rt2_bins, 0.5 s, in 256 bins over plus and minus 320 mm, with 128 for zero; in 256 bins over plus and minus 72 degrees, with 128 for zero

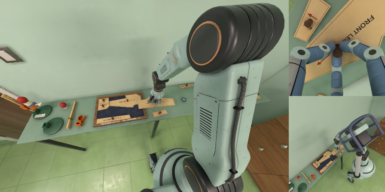R 406 45 96, 1 0 -100, 98 21 0, 10, tips 0 -12 146, 12 7 146, -12 6 147. Base. Camera 42 198 713, 57 -10 -82, -17 -98 0

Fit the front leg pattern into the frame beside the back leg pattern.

0 129 182 128 128 128 129 255 128 128 128 128 128 128 128 128 128 128 128 128
